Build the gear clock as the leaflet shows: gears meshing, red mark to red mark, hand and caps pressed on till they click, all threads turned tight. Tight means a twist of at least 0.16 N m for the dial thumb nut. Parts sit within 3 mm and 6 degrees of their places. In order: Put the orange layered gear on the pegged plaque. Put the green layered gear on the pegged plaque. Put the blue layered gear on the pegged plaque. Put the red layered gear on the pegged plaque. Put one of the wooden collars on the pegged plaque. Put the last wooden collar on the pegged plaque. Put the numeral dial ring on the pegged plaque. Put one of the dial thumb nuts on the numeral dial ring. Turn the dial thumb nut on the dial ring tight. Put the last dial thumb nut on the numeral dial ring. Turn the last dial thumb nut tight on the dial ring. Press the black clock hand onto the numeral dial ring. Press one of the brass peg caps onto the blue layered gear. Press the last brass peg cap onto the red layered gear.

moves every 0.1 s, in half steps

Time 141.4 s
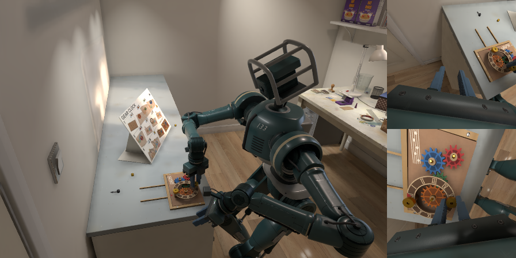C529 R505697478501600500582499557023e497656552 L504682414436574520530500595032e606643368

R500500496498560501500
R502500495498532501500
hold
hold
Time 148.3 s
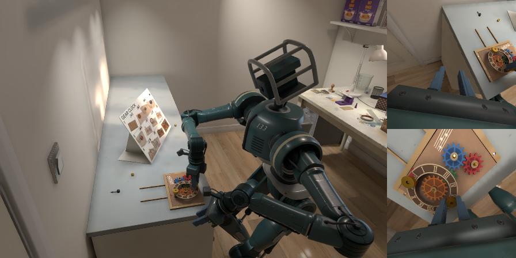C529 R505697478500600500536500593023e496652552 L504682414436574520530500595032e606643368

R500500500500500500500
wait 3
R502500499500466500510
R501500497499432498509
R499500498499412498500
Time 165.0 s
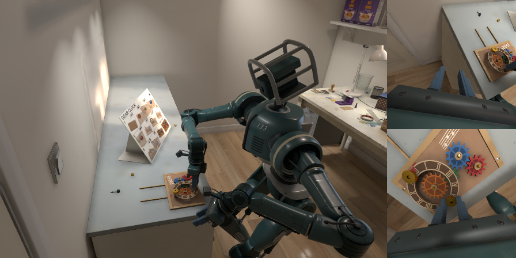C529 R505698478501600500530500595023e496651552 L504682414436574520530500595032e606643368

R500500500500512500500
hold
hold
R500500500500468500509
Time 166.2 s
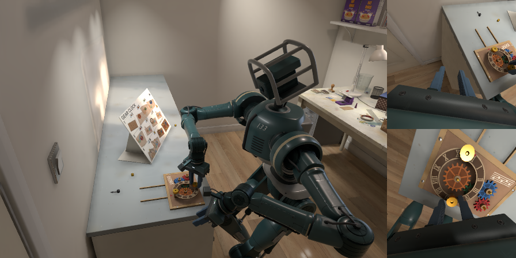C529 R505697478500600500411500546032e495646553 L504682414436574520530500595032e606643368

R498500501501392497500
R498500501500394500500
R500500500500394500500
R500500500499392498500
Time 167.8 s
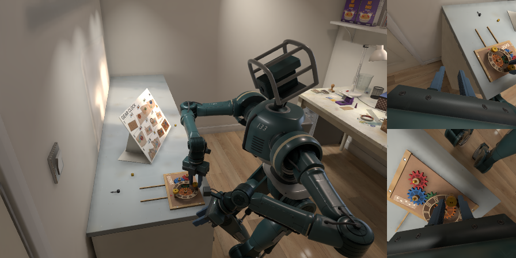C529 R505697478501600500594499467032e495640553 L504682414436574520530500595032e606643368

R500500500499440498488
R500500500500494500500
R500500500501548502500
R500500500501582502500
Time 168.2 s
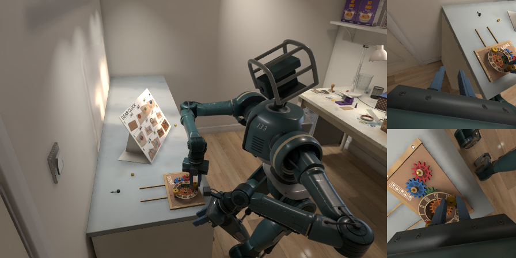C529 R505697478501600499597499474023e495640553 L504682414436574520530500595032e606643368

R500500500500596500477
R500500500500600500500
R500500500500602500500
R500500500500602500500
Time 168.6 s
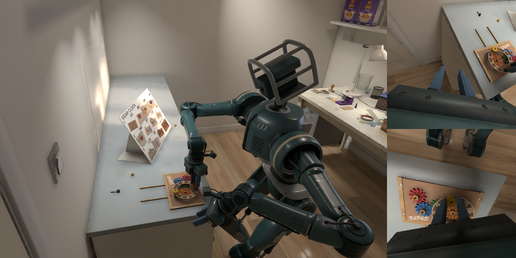C529 R505697478501600499553499415022e495641553 L504682414436574520530500595032e606643368

R500500500501598502500
R500500500501582502500
R502500499501562502500
R502500499500534500500
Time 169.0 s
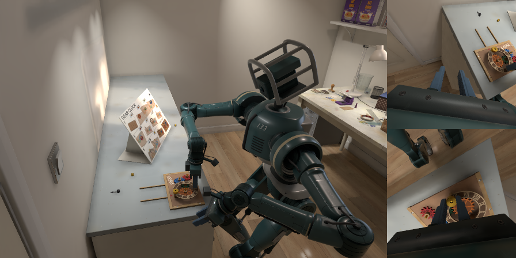C529 R505697478501600499493500400022e495642553 L504682414436574520530500595032e606643368

hold
hold
R502500499500528500500
R502500499500558500500
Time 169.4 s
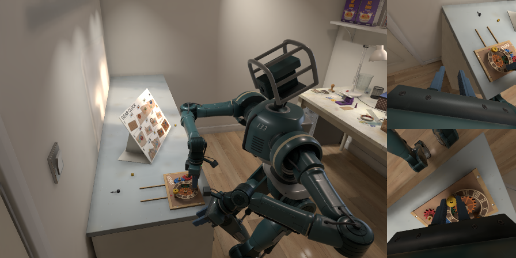C529 R505697478501600500480500402022e495642553 L504682414436574520530500595032e606643368

R502500499500568500500
R502500499500570500500
R502500499501570502500
R502500499501570502500
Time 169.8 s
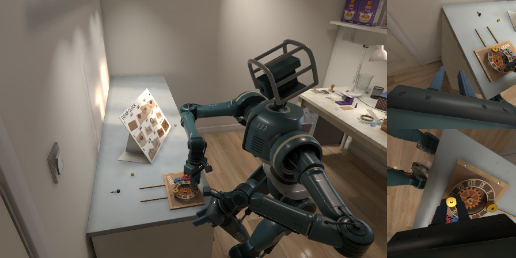C529 R505697478500600500433500426022e495643553 L504682414436574520530500595032e606643368

R502500499498570501500
R502500499498570501500
R500500500500568500500
R499500498500568500500
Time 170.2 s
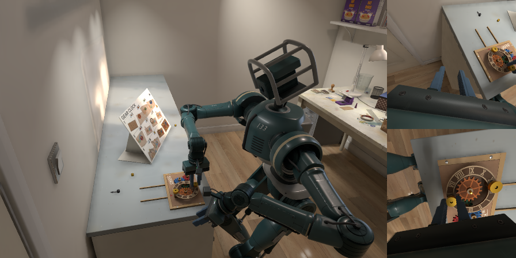C529 R505697478500600500404500471022e495644553 L504682414436574520530500595032e606643368

R499500498501570502500
R499500498501570502500
R499500498498570501500
R499500498498570501500
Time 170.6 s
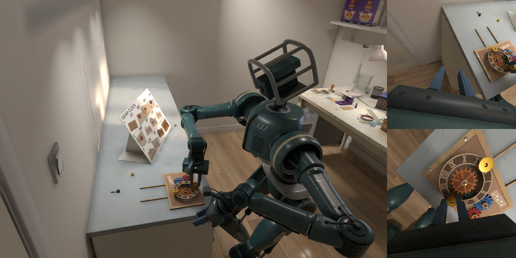C529 R505697478501600500403501524022e495646553 L504682414436574520530500595032e606643368

R499500498501568502500
R499500498501568502500
R500500500499570503500
R500500500499570503500
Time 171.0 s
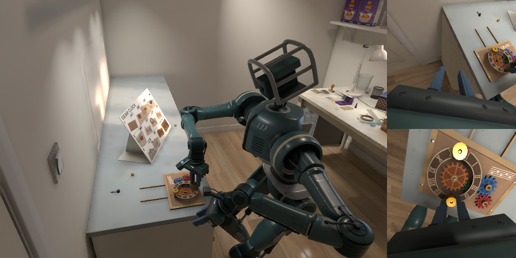C529 R505697478500600500428500570022e495647553 L504682414436574520530500595032e606643368

R500500500500570500500
R502500499500570500500
R502500499501570502500
R499500498501568502500
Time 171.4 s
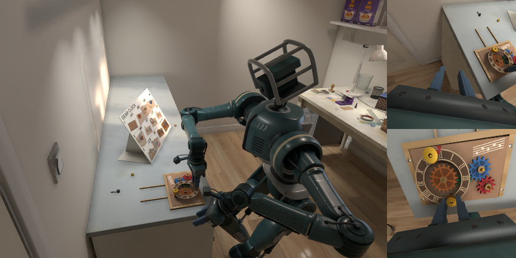C529 R505697478500600500473500596022e496649553 L504682414436574520530500595032e606643368

R500500500500482500500
hold
hold
hold
hold
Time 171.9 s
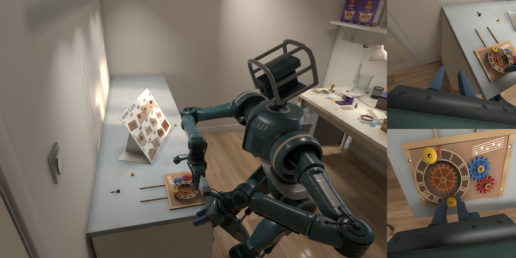C529 R505697478500600500466500594022e496648553 L504682414436574520530500595032e606643368

R502500499500504500500
R502500499500512500500
R500500500500516500500
R499500498500516500500
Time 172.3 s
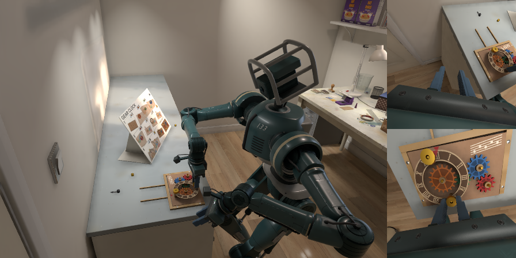C529 R505697478500600500473500596022e496649553 L504682414436574520530500595032e606643368

R499500498500512500500
hold
hold
R500500500500502500511
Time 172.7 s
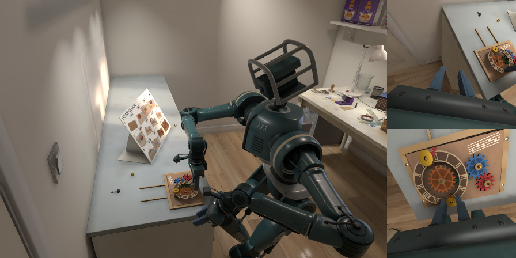C529 R505697478500600500476500597023e496649553 L504682414436574520530500595032e606643368

hold
hold
R500500500500502500500
R500498500
R500486500
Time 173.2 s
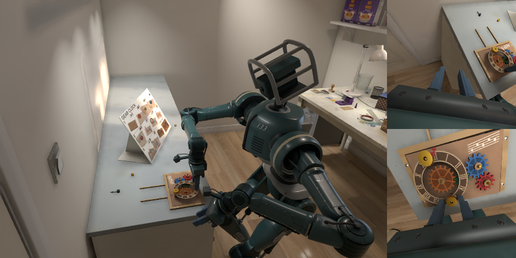C529 R505697478500600500477500597033e496649553 L504682414436574520530500595032e606643368

R497468499
R496450500
R487444500499498503500
R462464500496494509500
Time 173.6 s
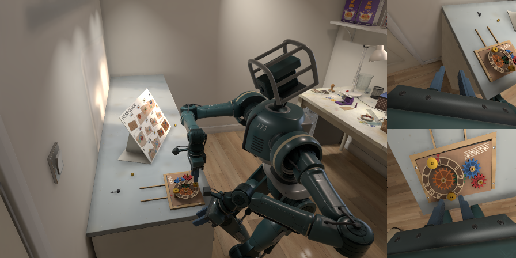C529 R503687478498600499476501597033e495644552 L504682414436574520530500595032e606643368

R433490502492490515500
R409506503489486522500
R395512504486482525500
R389514505486480525500
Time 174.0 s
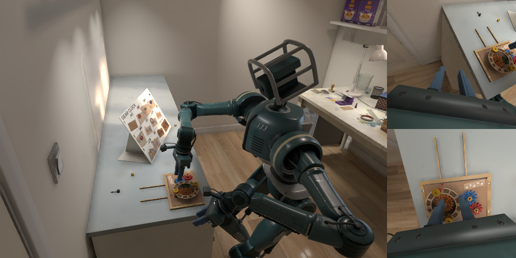C529 R482688479483598489465504593033e495642558 L504682414436574520530500595032e606643368

R388514503486482525500
R388514503487482527500
R390514502487482527500
R390512502485482526500
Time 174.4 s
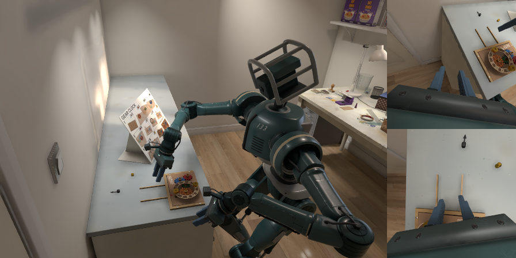C529 R457691479466591476451505587033e495644564 L504682414436574520530500595032e606643368

R390512502485480526497
R390512502486482528500
R392512501486482528500
R396510501486482525500
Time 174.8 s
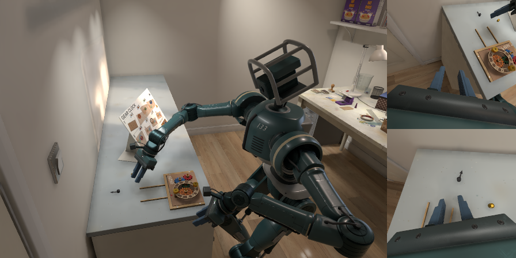C529 R433693480453580462439502579030e496648566 L504682414436574520530500595032e606643368

R407510500487484523500
R429506499490488519500
R457504500493492513500
R479500500
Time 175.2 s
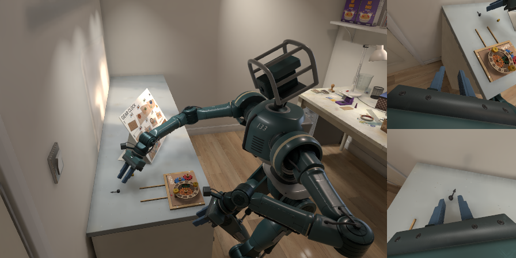C529 R419695480448572453433499574030e497652563 L504682414436574520530500595032e606643368

R495500498
hold
hold
hold
hold
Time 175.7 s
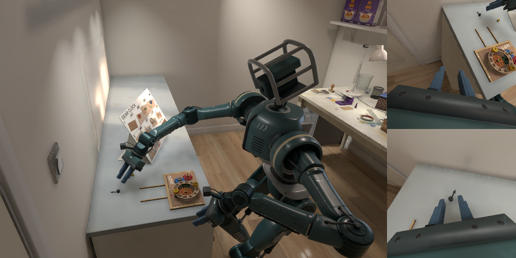C529 R419694480448571453433500574030e497652563 L504682414436574520530500595032e606643368

R499510494
R495522487
R490536478
R484544474
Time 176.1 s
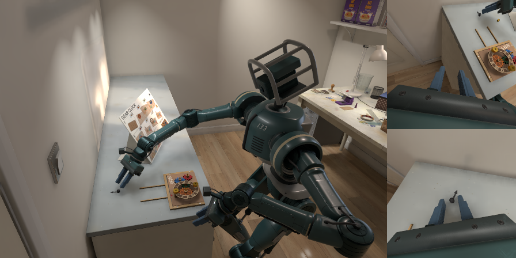C529 R418701476448571453433500574030e497654559 L504682414436574520530500595032e606643368

R484538479
R488524486
R494510494
R497502499
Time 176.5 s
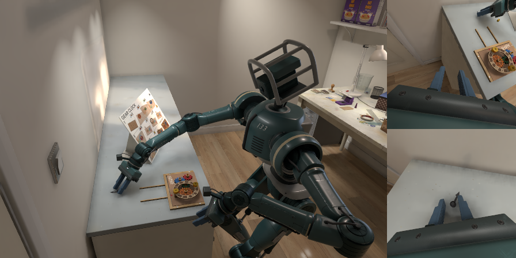C529 R415705474448571453433500574030e498656551 L504682414436574520530500595032e606643368

R498500501
hold
R500500500501500502470
hold
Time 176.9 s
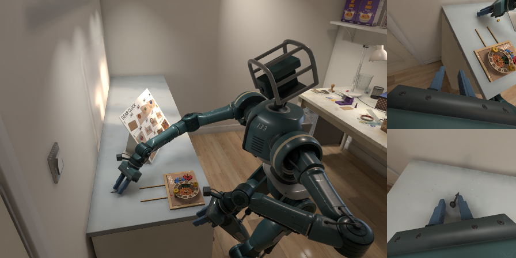C529 R415705474448571453433499574025e498656551 L504682414436574520530500595032e606643368

hold
hold
hold
hold
R500498500
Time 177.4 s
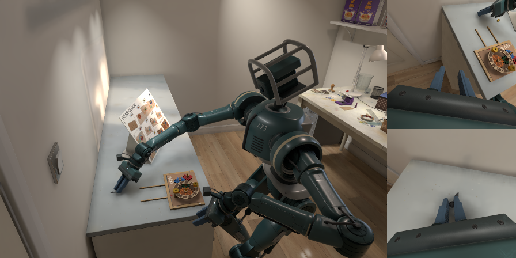C529 R415705474448571453433499574013e498656552 L504682414436574520530500595032e606643368

R500486500
R502468499
R509446500
R521432498
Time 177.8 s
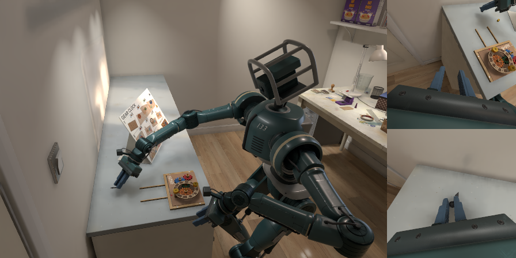C529 R417696474447571453433499574013e497653554 L504682414436574520530500595032e606643368

R549446499499498498500
R578470497499496498500
R595488495500496500500e503492557
R604496494500494500500
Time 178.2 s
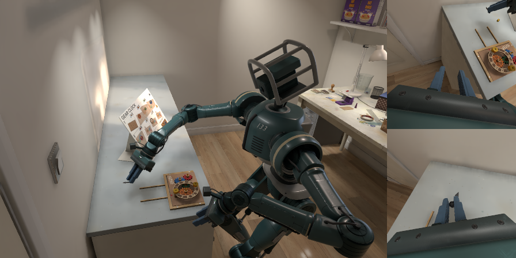C529 R434689473448571452431499572013e496650565 L504682414436574520530500595032e606643368

R606500495499494498500
R606502495501496497500
R607502493501496497500
R607500493499494498500
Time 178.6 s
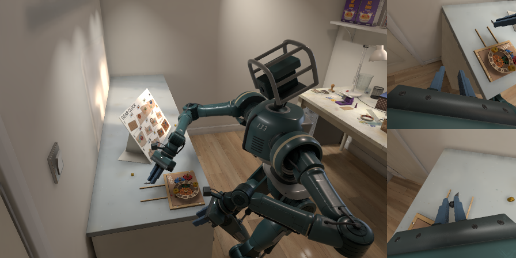C529 R458689472450571450429499570013e498651573 L504682414436574520530500595032e606643368

R605500494e505506513
R605500494502496499500
R605498494502494499500
R604500494
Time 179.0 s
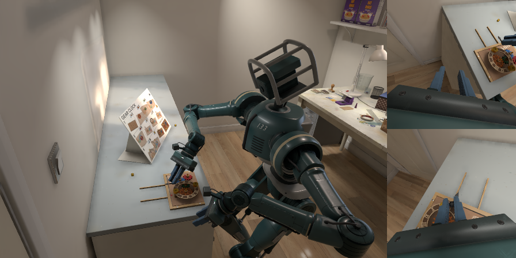C529 R481688471452571448426499567013e499653575 L504682414436574520530500595032e606643368

R588506496500496500500
R565514495500496500500e500512487
R535524497
R513528500
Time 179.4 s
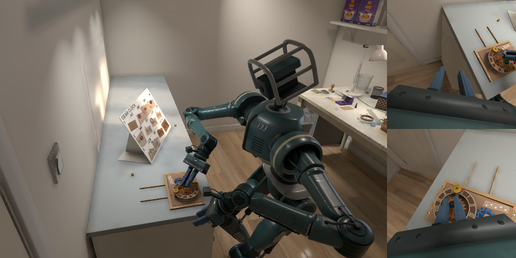C529 R493692471453571448425499566013e499657572 L504682414436574520530500595032e606643368

R504520500
hold
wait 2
R498500501
R496502502499502498500
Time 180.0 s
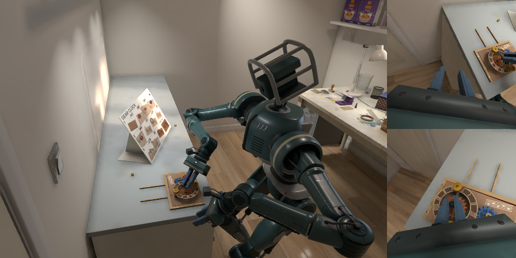C529 R493694471453571447425499566013e500658572 L504682414436574520530500595032e606643368

R496504502
R498508501
R498512501
R500512500
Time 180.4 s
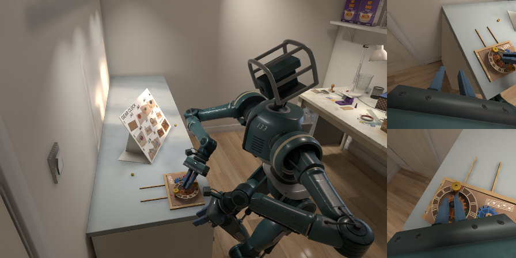C529 R493695471453571448426500567013e500659573 L504682414436574520530500595032e606643368

R500512500
R500512500
hold
hold
R500508500
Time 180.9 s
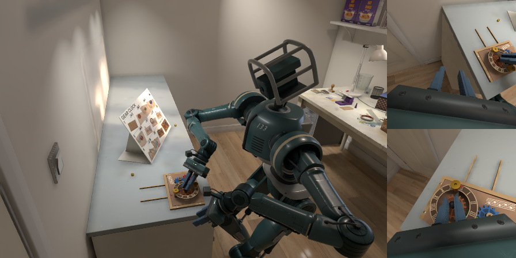C529 R492697471453571448426500567013e501660573 L504682414436574520530500595032e606643368

R500514500
R500520500
R500524500
R502526499
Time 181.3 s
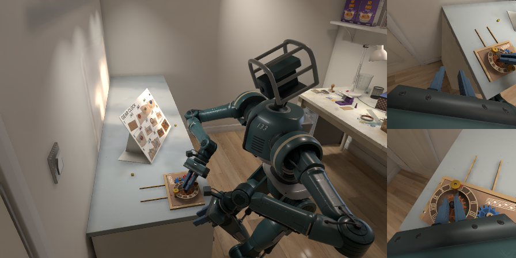C529 R492697471452570447426500567013e501661574 L505682414436574520530501595032e606643368

R501526497
hold
hold
R502510499
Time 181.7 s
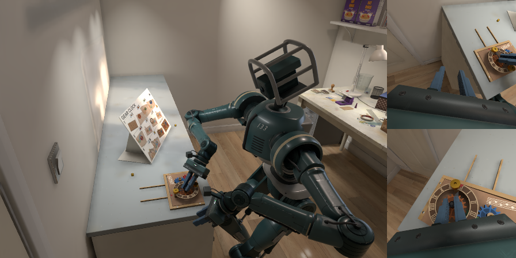C529 R492698471452570447426500567013e501662573 L504682414436574520530501595032e606643368

R502502499
R502498499
R502496499
R502496499500500500500
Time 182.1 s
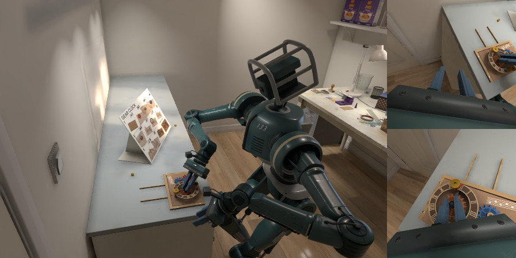C529 R493698471453571448426500567013e501661573 L504682414436574520530500595032e606643368

hold
hold
R500496500500500500518
hold
hold
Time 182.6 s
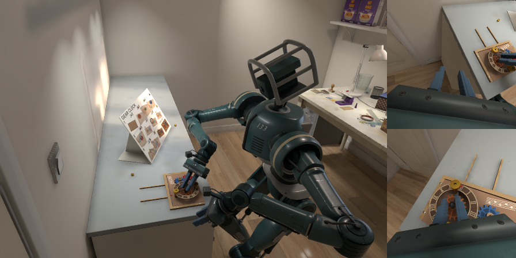C529 R493697471453571448426500567023e501661573 L504682414436574520530500595032e606643368

hold
hold
hold
R501494502
R506480506
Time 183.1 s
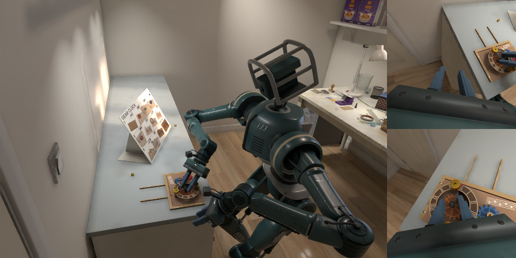C529 R493697471453571448426500567031e501661573 L504682414436574520530500595032e606643368

R509462513e495478507
R514446522e493466513
R506450537500504500500e498468530
R492472557500508500500
